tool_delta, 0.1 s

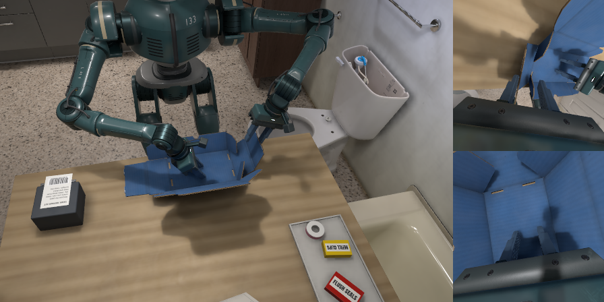R -50 906 697, 47 88 11, 23 0 -97, 36. L 123 798 750, -36 93 -8, -91 -37 -20, 40. Base. Camera 924, 3 75 66, 100 -4 0

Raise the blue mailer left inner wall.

R506494467500500499464 L504525474499500520497 B500500500
